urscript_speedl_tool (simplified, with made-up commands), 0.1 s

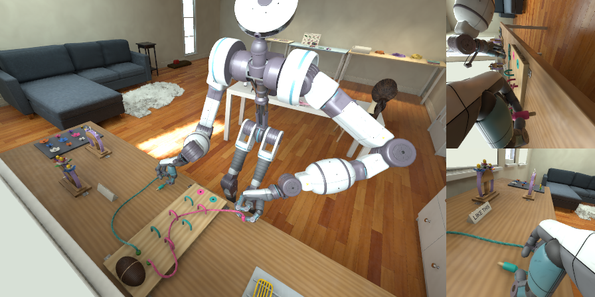R -266 782 763, -23 93 -30, -79 0 61, 16, tips 24 33 133, 26 84 135, 9 54 93. L 122 756 532, -46 57 -68, 83 1 -56, 4, tips 24 -39 134, 27 -71 135, 9 -56 81. Base. Camera 813, 3 59 81, 100 -5 0

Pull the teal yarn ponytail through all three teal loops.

right: speedl(in_tool([0.007, 0.000, 0.059, 0.00, 0.00, 0.00]), a=5)
right: rq_move(221)
right: set_thumb([0.000, 0.000, 0.000])
right: set_index([0.000, 0.000, 0.000])
right: set_middle([0.000, 0.000, 0.000])
left: speedl(in_tool([0.000, 0.000, 0.000, 0.00, 0.00, 0.00]), a=5)
left: rq_move(255)
left: set_thumb([0.000, 0.000, 0.000])
left: set_index([0.000, 0.000, 0.000])
left: set_middle([0.000, 0.000, 0.000])
set_base([0.000, 0.000, 0.00])
